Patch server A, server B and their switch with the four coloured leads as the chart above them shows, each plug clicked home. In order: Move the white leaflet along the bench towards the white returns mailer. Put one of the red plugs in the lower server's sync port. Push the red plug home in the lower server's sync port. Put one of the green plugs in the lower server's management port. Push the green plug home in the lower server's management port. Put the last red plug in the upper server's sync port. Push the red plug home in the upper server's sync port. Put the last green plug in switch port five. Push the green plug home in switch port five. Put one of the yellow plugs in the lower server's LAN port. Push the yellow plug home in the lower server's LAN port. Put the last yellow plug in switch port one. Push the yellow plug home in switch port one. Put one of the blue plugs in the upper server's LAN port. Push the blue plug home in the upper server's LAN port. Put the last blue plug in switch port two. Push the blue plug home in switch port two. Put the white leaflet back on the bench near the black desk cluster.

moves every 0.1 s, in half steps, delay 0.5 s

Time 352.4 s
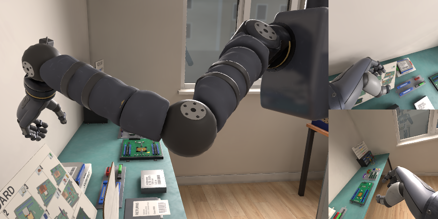C515 R595540560419558492491500600026t515519624i515575625m507544574r490540566l479539560e682573509 L430557405525574563594467502036t515479624i521428625m504427625r488425622l473424609e514538350

L475542461492500497500
L488538478
L498534491
L500524497
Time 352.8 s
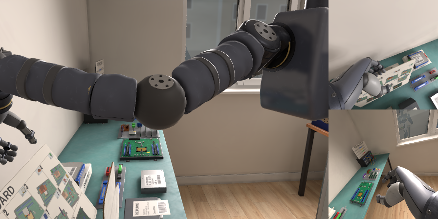C515 R595540560419558492491500600026t515519624i515575625m507544574r490540566l479539560e682573509 L419565387538578550589455503039t515480624i521427625m504426625r488425622l473424609e501527356

L500514500
L500508500
L499504501
hold
